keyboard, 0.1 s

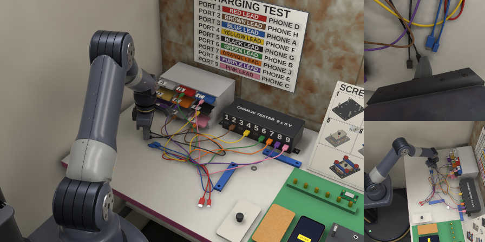R -142 961 1129, -4 100 1, -9 0 -100, 0. Base. Camera 980, -1 62 78, 100 2 0

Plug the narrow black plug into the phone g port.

> r4
